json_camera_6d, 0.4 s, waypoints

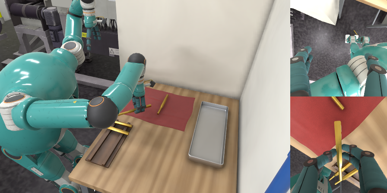R -36 53 987, -1 80 59, 43 54 -72, 9, tips 0 -12 144, 12 14 146, -12 14 146. L -279 -292 1167, -1 80 60, -12 59 -80, 126, tips 0 75 145, 12 -74 147, -12 -74 147. Base. Camera 1583, 1 -80 -60
{"right": {"position": [-0.036, 0.053, 0.987], "rotation": [0.904, -0.243, 0.352, 0.427, 0.542, -0.724], "gripper": 0.009, "thumb": [0.000, -0.012, 0.144], "index": [0.012, 0.014, 0.146], "middle": [-0.012, 0.014, 0.146]}, "left": {"position": [-0.279, -0.292, 1.167], "rotation": [0.992, 0.082, -0.092, -0.123, 0.590, -0.798], "gripper": 0.126, "thumb": [0.000, 0.075, 0.145], "index": [0.012, -0.074, 0.147], "middle": [-0.012, -0.074, 0.147]}, "base": [0.000, 0.000, 0.000]}

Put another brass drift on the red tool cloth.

{"right": {"position": [0.023, 0.007, 1.048], "rotation": [0.620, -0.464, 0.633, 0.785, 0.375, -0.494], "gripper": 0.000, "thumb": [0.000, 0.009, 0.133], "index": [0.012, -0.002, 0.139], "middle": [-0.012, -0.005, 0.139]}, "left": {"position": [-0.279, -0.292, 1.167], "rotation": [0.992, 0.082, -0.092, -0.123, 0.589, -0.798], "gripper": 0.126, "thumb": [0.000, 0.075, 0.145], "index": [0.012, -0.074, 0.147], "middle": [-0.012, -0.074, 0.147]}, "base": [0.000, 0.000, 0.000]}
